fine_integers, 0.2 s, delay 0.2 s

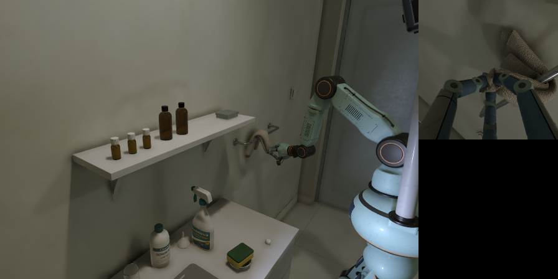R 601 -202 224, 89 -29 -34, 36 0 93, 7, tips 0 -8 145, 12 6 147, -9 10 144. Camera -11 1194 809, 58 -75 -33, -79 -62 1
60068,-20188,22407,15506,12583,7540,745,0,-846,14527,1166,628,14748,-875,1025,14443

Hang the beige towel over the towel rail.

60608,-20151,21906,15272,12271,7815,1886,0,1351,13133,-2035,-1184,12260,1307,-755,12535
